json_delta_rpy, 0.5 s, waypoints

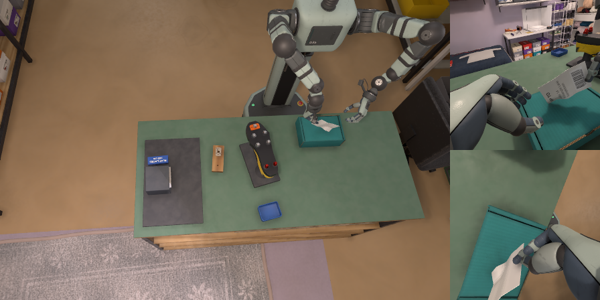R 471 -24 145, 28 68 -68, -44 -54 -72, 0, tips 7 43 100, 16 31 100, 5 38 53, -9 36 47. L 445 131 160, 1 -67 -74, -100 0 -1, 34, tips 12 -16 104, 17 -62 106, 3 -62 106, -11 -63 102. Base. Camera 1153 -579 1492, -38 7 -92, 6 100 5

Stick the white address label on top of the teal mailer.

{"right": {"position": {"x": -0.3, "y": 3.8, "z": 20.7}, "rotation": {"roll": 3.7, "pitch": -5.0, "yaw": 11.5}, "thumb": {"thumb_x": 6.2, "thumb_y": 2.9, "thumb_z": -0.5}, "index": {"index_x": -0.1, "index_y": -0.9, "index_z": -0.6}, "middle": {"middle_x": 0.0, "middle_y": -0.1, "middle_z": 0.0}, "ring": {"ring_x": 0.0, "ring_y": 0.0, "ring_z": -0.1}}, "left": {"position": {"x": 0.2, "y": 0.1, "z": -0.1}, "rotation": {"roll": 0.1, "pitch": 0.0, "yaw": 0.0}, "thumb": {"thumb_x": 0.2, "thumb_y": -0.1, "thumb_z": 0.4}, "index": {"index_x": 0.0, "index_y": 0.1, "index_z": 0.0}, "ring": {"ring_x": 0.0, "ring_y": 0.2, "ring_z": 0.0}}, "base": {"forward": 0.1, "left": 0.0, "turn_left": 0.0}}
